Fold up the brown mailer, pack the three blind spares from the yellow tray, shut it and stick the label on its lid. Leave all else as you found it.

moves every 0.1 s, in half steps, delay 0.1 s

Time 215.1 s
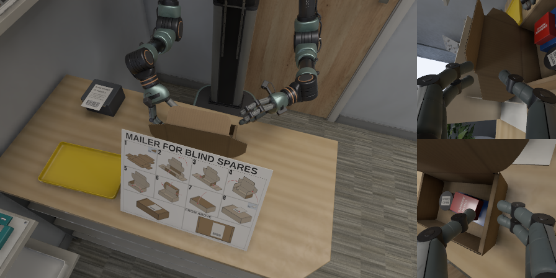C558 R464701391537576446408539492032t500474645i512524647m488525646e458683498 L528678378412514454498595532036t500527645i512474647m488474647e598685481

R473458527479482508500t500495500i500506500m500505500 L508500499536486508500t500502500i500498500m500498500
R473460517479482508500i500504500 L506502497536486508500
R474462505479484508500t500495500i500505500m500505500 L505504495536486506500t500502500
R474462491479484508500 L505502495536486506500i500499500m500499500
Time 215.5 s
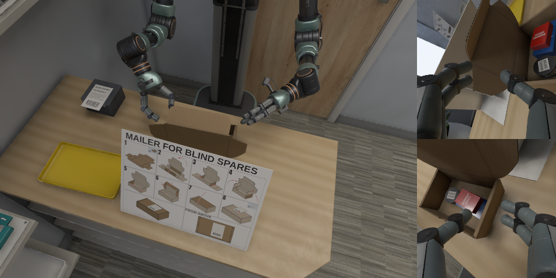C558 R459694396540570441408533477042t500470645i512529647m488529646e451683502 L529679377416521450490584553039t500529646i512472647m488472647e599684481

R472464479479482508500t500495500i500505500m500505500 L506502497534484508500i500498500m500498500
R470466471479482506500t500496500 L506502497534484508500t500501500
R479472473483486505500 L503502495536484508500t500502500i500498500m500498500
R490484488 L503502495536486508500
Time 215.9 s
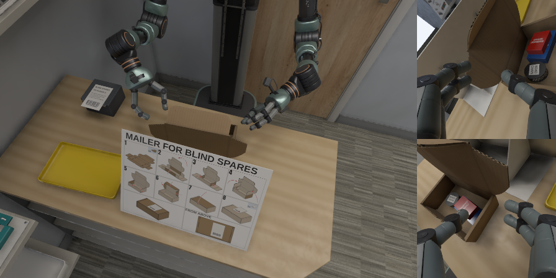C558 R453685391544562436411522460052t500464645i512534647m488534646e441680500 L531680376421531447478565573043t500531646i512470647m488470647e597684479

L505504495534486508500t500502500i500498500m500498500
L505502495534484506500
L504502497536484506500
L501502496534484508500t500501500m500499500
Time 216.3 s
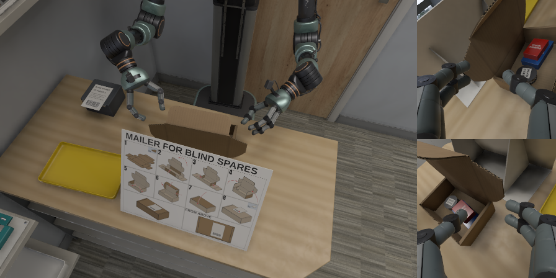C558 R452684390545562435411520458054t500464645i512535647m488535646e441680499 L531681374425541448466543584046t500532646i512469647m488469647e595684476

L503502493534484508500t500502500i500498500m500498500
L503504495534486508500
L505504495534486508500t500502500m500498500
L505504495534486506500
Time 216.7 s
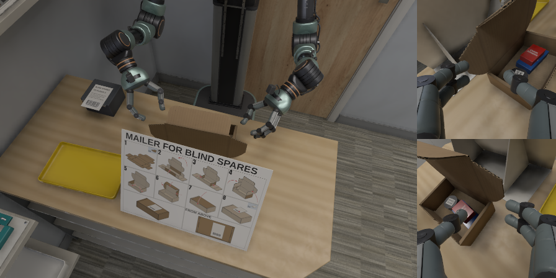C558 R452684390545562435411520458054t500464645i512535647m488535646e441680499 L532683373428549452455519587049t500534645i512467647m488467647e594682472

L503502495534484506500t500502500i500498500m500498500
L503502495536484508500t500501500
L503502493536484508500t500502500i500498500m500498500
L505502493536484508500
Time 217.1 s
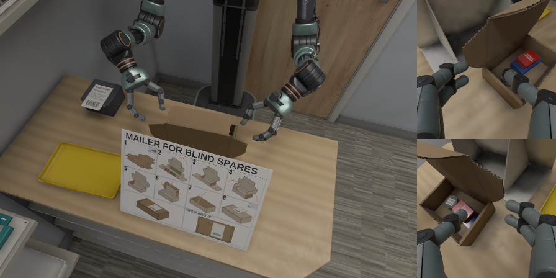C558 R452684390545562435411520458054t500464645i512535647m488535646e441680499 L533684371430557458445494583052t500535645i512466647m488466647e592680467

L504502497525488505500t500501500
L502500500513494502500
hold
R500498502
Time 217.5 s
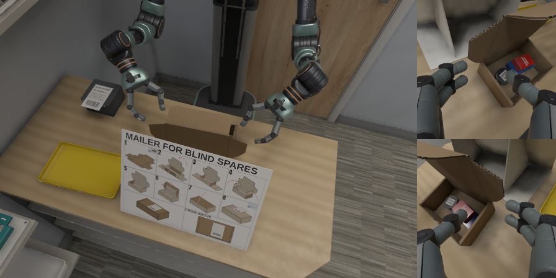C558 R452684390545562435411520458054t500464645i512535647m488535646e441680499 L533685370431562462439479577054t500536645i512465647m488465647e591679464

hold
R502500487 L494498489500500502500
R503504461502502498500 L481502465502498502500
R505506440503504495500 L470506447504496501500
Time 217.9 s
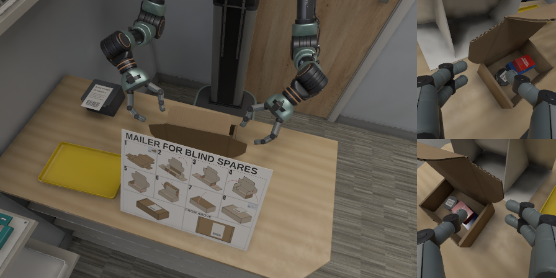C558 R452685386545562435411521459054t500464645i512535647m488535646e442679496 L531685367431561462439478576054t500536645i512465647m488465647e588678461

R508506433503506495500 L465508443505496503500
R514506443505508493500t500501500i500499500 L461506456507494505500t500499500i500501500m500501500
R530506462504508491500 L459506479509492504500
R539506481506510489500t500502500i500498500m500499500 L459506499511488506500t500498500i500502500
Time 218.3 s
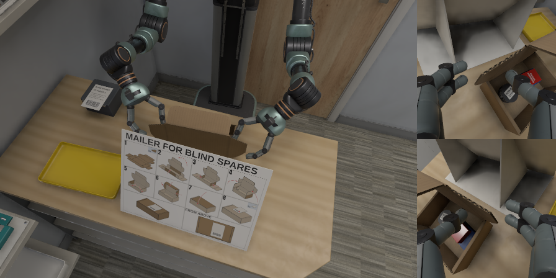C558 R456687374545561435411528464053t500464645i512535647m488535646e448675486 L523687357431562463437472572053t500536645i512465647m488465647e579674454

R539508491510514486500t500506499i500495499m500495500 L461508509514486510500t500494499i500505499m500505499
R530508496511520482500t500502500i500498500m500499500 L470508512517482513500t500498500i500502500m500502500
R517508503512522477500t500506499i500495499m500495499 L485508509521478514500t500494499i500505499m500505499
R511508506513524473500t500499500i500501500m500500501 L494508511524476518500t500501500i500499500m500500501
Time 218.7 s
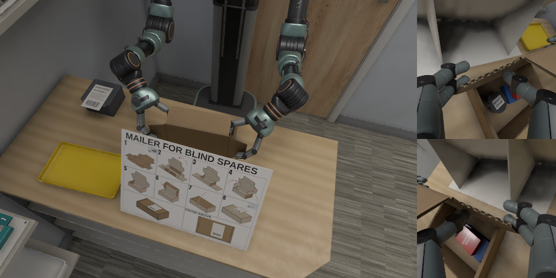C558 R462689372545561434412541478046t500468645i512531646m488532646e453676486 L517689359430560462431458559046t500532645i512469646m488468646e574675457

R508508509513524471500t500498501m500500501 L496508513524476518500i500499500
R510510508513524471500t500498501i500501501m500499501 L496508513526476518500t500501501i500499501m500501501
R510508508515524473500 L496506511526476518500
R510506508515524473500t500503500i500498500m500497499 L494508511524476520500t500498500i500502500m500503499
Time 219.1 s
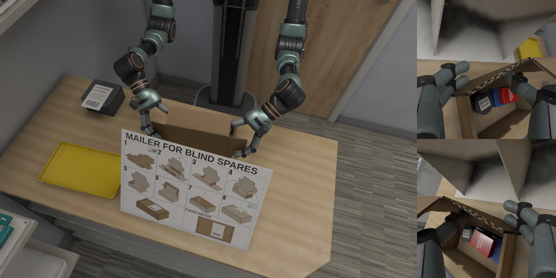C558 R463691373545558432419558495049t500467645i512532647m488534647e454677488 L517691361429559461429442541048t500532645i512468647m488466647e575676459

R510508508513524471500t500507499i500495499m500494499 L494510511524476520500t500494499i500505499m500506499
R514508510511522473500t500511497i500493498m500491498 L490508514524478518500t500491498i500507498m500508498
R522506510508516478500t500508498i500495499m500493499 L485506519519482515500t500493498i500505499m500506499
R530502509503508485500t500504499i500498500 L477502520510490512500t500497500i500502500
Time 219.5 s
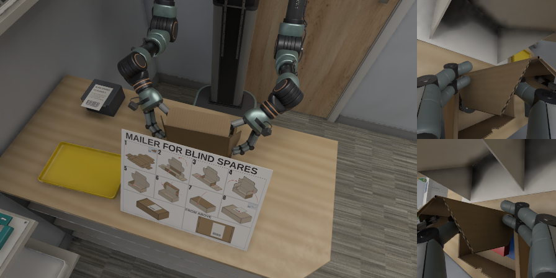C558 R465692375545556430431571513037t500474644i512527645m488531646e456679490 L515692363429556458433429519039t500527644i512473646m488469646e574678462

R536496508499500492500t500497501i500502501m500498500 L469498522501500508500t500502501i500497501m500502501
R521494512492494501500t500490502i500508501m500503501 L486496521492508501500t500510502i500492501m500498501
R490498524488486510500t500489502i500508501m500503501 L522498518483516495500t500511501i500492500m500497500
R472506548488484514500t500491501i500507500 L549506534482518493500i500493501
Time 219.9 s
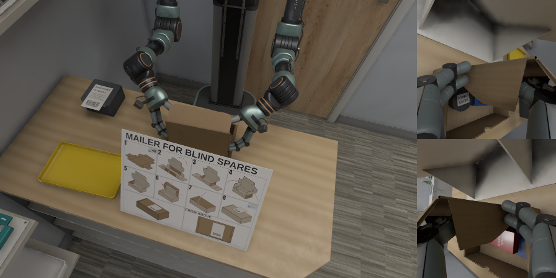C558 R468692378547553429431572509048t500468645i512532646m488534647e458681494 L514692367426553458435428524048t500533645i512468646m488466647e575681466

R474508578490486512500i500504500m500501500 L560508560486514492500i500496500
R485508584490484512500i500501500 L551506568486514492500i500499500
R487502563487478517500 L536500550480520491500
R487498537484474521500t500501500m500499500 L525498526476526490500t500499500i500501500m500501500
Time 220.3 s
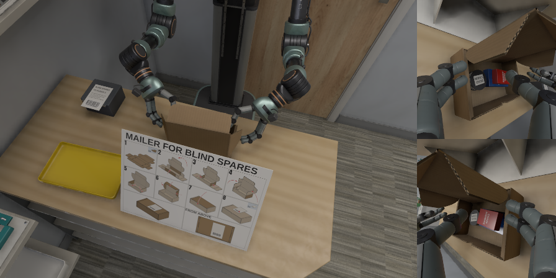C558 R464693391549553431425566497054t500464645i512535647m488535647e453685505 L524693378425553460434435537054t500536645i512465647m488465646e584684474

R485498519484472523500t500501500 L520498509475528488500
R486496511484472523500i500499500 L517496503475528486500
R488494510482474522500 L517494503475528486500
R488492510482474522500t500501500m500499500 L517492503475528488500t500498500i500502500m500502500
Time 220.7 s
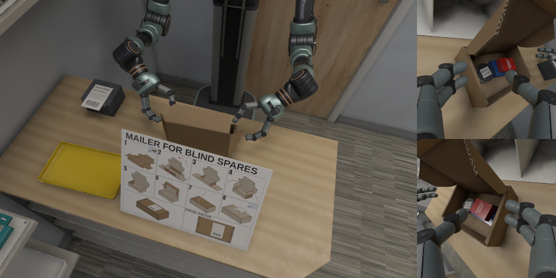C558 R461693395554553435418551474053t500464646i512535647m488535647e446684509 L528693379423553466438450561053t500535645i512465647m488465646e591684474

R487492508484472523500 L514492501475528488500t500494500i500504500m500504500
R487492505484472523500t500503500i500498500m500498500 L512494500475526488500t500498500i500502500m500501500
R486494503482472524500t500501500i500499500m500499500 L514494497473528487500t500501500i500501500
R488494502484474521500i500499500 L513494495473528487500t500502500
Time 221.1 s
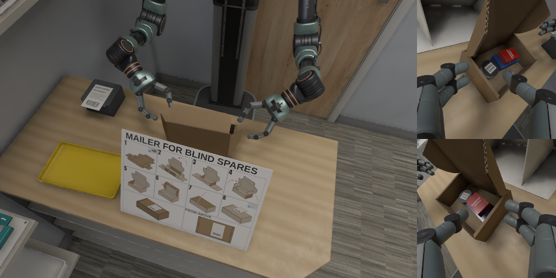C558 R458692397558555440419530449050t500466646i512533647m488533647e441682507 L531692379421555472451471582048t500533645i512468647m488467646e595681470

R486492503484474521500 L511490496475528488500
R486492503482472522500i500499500m500499500 L511490496475526488500m500501500
R488492500482472524500t500501500 L511492496475526488500
R487492498484474523500t500503500i500498500m500498500 L509492492473526489500t500498500i500502500
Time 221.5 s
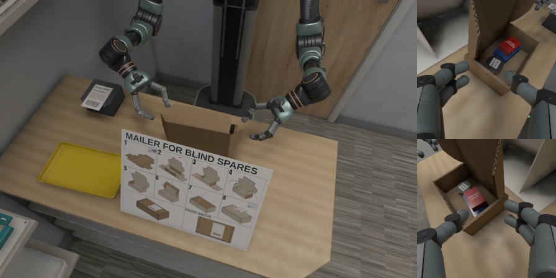C558 R456691397560557444427512433050t500466646i512533647m488533647e438681505 L533691378421557477465488593049t500534645i512468647m488467646e596680467

R487490494482474524500t500501500i500499500m500499500 L510492490473528487500t500499500i500501500
R486490490482472522500t500503500i500498500m500497500 L507490484473526487500t500498500i500502500m500502500
R487488484482472522500t500500499i500499500m500499500 L504488479475526488500t500500501i500501500m500501500
R486484466482476522500t500501500i500499500m500499500 L497484462474526491500t500498500i500502500m500501500
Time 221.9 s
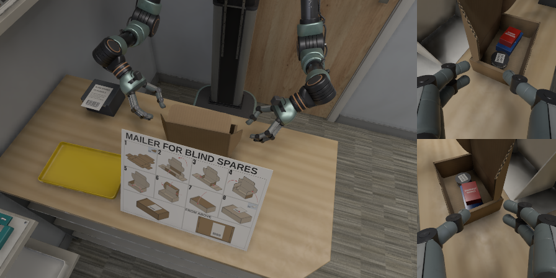C558 R453689395561560448441491420046t500468646i512532647m488531647e436678500 L535690375422560481483510598046t500532645i512469647m488468646e596677462

R484480436480476522500i500499500 L486480435472524491500t500499500i500501500m500501500
R488482435483482515500 L482482438478518492500
R496490466491492508500 L490488469i500499500
R499494496 L497494496496502499500
